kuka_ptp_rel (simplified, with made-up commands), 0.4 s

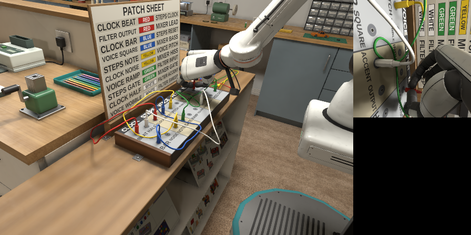R joints -22 13 135 -126 41 76, 595 42 58, 30 -64 -71, 91 42 1, 0, tips 23 52 155, 28 77 158, 9 64 89, -15 61 80, -31 59 72. Torso joints 459. Base. Camera 245 830 421, 40 -76 -51, -87 -50 6

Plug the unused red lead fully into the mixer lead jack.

PTP_REL {A1 0.03, A2 1.27, A3 -0.06, A4 -1.68, A5 0.61, A6 1.67}
GRIP(0.3)
SET_index({index_x 0.4, index_y -0.9, index_z -0.8})
